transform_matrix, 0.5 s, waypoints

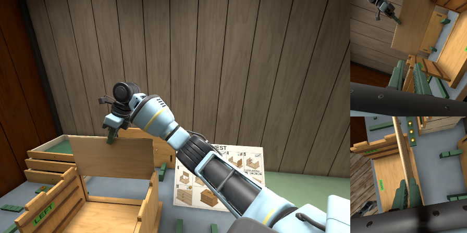R 644 -197 361, 31 29 -91, 68 -73 0, 6. L 452 174 227, 60 -79 12, 1 -14 -99, 20. Base. Head -42 18. Camera 118 -63 619, 71 -63 -32, -67 -74 0
right matrix: 0.663 0.681 0.309 0.644 0.617 -0.732 0.289 -0.197 0.423 -0.001 -0.906 0.361; gripper: 0.006
left matrix: -0.801 0.007 0.598 0.452 -0.593 -0.140 -0.793 0.174 0.079 -0.990 0.116 0.227; gripper: 0.020
base: 0.000 0.000 0.000
head: -0.733 0.321

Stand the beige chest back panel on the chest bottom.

right matrix: 0.663 0.682 0.309 0.643 0.617 -0.732 0.289 -0.198 0.423 -0.001 -0.906 0.327; gripper: 0.000
left matrix: -0.806 0.008 0.591 0.452 -0.587 -0.139 -0.798 0.174 0.076 -0.990 0.117 0.226
head: -0.730 0.321
